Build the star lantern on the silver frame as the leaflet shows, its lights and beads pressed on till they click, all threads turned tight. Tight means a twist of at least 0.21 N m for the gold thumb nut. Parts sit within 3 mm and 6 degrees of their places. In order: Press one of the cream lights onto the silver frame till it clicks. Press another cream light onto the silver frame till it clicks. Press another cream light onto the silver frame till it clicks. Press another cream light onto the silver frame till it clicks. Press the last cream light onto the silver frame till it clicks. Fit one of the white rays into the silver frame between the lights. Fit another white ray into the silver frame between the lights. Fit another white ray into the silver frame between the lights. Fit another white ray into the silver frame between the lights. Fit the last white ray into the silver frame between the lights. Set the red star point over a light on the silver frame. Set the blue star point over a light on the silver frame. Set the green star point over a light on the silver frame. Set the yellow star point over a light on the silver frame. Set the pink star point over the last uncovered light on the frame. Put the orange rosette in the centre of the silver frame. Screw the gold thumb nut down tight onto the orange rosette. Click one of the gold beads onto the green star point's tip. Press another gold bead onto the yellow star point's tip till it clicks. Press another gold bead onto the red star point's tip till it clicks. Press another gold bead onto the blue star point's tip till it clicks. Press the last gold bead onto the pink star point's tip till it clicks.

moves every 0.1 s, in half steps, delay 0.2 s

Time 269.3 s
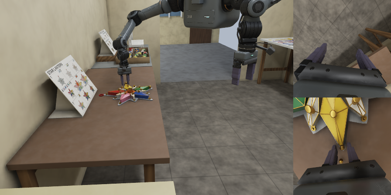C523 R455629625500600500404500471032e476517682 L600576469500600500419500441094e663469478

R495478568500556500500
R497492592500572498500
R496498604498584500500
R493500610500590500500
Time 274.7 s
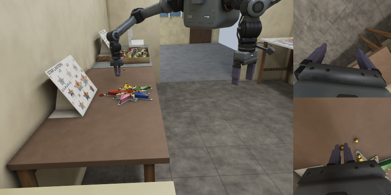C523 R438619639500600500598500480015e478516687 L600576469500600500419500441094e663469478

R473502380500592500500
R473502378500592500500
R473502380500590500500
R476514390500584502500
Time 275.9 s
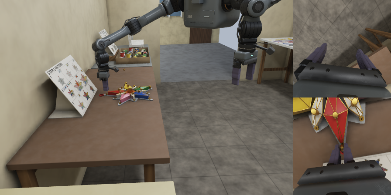C523 R427625587500600500499500400015e475529634 L600576470500600500419500441094e663469478

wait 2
R498502498
R498504498
R498510498
R500518500
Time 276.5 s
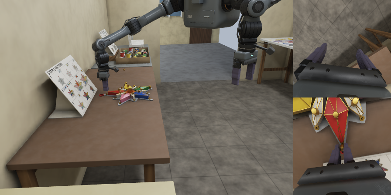C523 R426625587500600500499500400015e475529634 L600576469500600500419500441094e663469478

R502518500
R500516500
R498514500
R500514500
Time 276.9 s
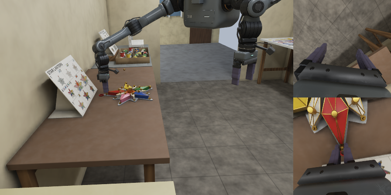C523 R426629587500600500499500400015e476530631 L600576469500600500419500441094e663469478

R500514500
R500514500
R502518500
R502518500
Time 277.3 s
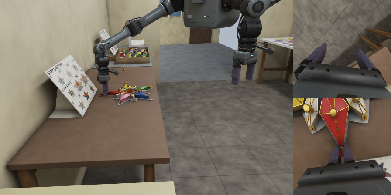C523 R426631586500600500499500400015e477530628 L600576470500600500419500441094e663469478

hold
hold
hold
hold
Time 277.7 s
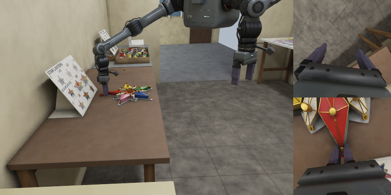C523 R426632586500600500499500400015e477530628 L600577470500600500419500441094e663469478

R502508500
R502506500
R502500500
R502496500
R502494500
R502492500
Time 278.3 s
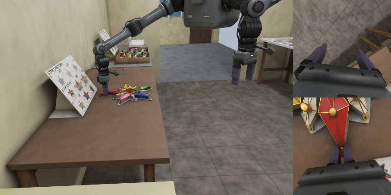C523 R426632586500600500499500400015e477531628 L600576469500600500419500441094e663469478

hold
hold
hold
hold
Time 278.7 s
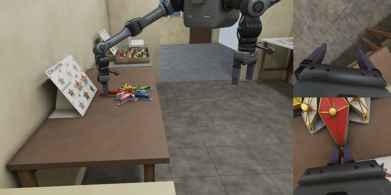C523 R426631587500600500499500400015e477531630 L600576469500600500419500441094e663469478

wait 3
R500502498
R500506498500500498517
R500506500
hold
hold
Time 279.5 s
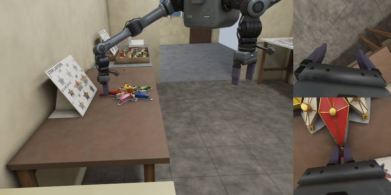C523 R426632586500600500499500400015e477531628 L600576470500600500419500441094e663469478

hold
hold
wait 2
R500488500
R502474500
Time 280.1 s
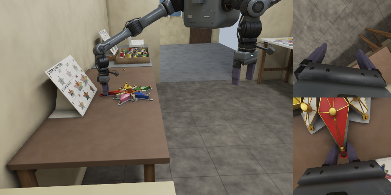C523 R426632586500600500499500400032e477530628 L600576470500600500419500441094e663469478

R502456506500498502500
R505448512500490500500
R515460535500472500500e482486573
R530478558500454500500
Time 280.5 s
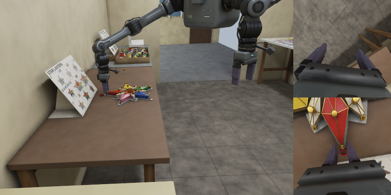C523 R427626587500600500500500400032e475529634 L600576469500600500419500441094e663469478

R543494588502436498500
R549498598500422498500
R552500600500418500500
R552502602500418500500
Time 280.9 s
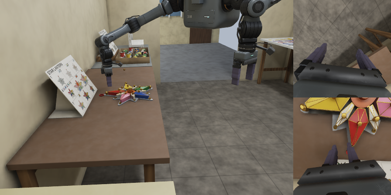C523 R434620602500600501540501408032e474526662 L600576469500600500419500441094e663469478

R552502600500418498500
R550502600500420498500
R549512596500424498500
R543520588500430500500
